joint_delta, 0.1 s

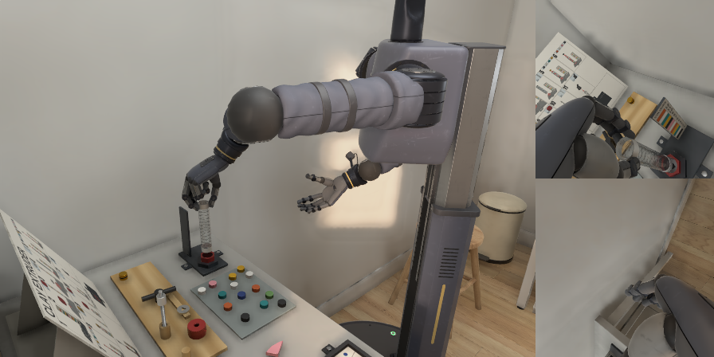R joints -60 19 -12 127 -69 -15 -124, 272 -202 95, 94 32 11, 20 -25 -95, 96, tips 15 -12 123, 21 106 124, 4 106 125, -13 107 122, -28 104 102. L joints 91 32 -110 111 46 -82 110, 532 118 188, 0 0 -100, -94 -35 0, 20, tips 15 -29 124, 23 -64 125, 6 -65 125, -10 -42 56, -22 -42 51. Torso joints 728. Base. Camera 279 1027 638, 9 -92 -38, -100 -10 0

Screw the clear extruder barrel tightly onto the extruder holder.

R500499500500499500500500t500500500 L488492498490489504505485t500486496i499507498m500507497r500500500l500500500 B500500500
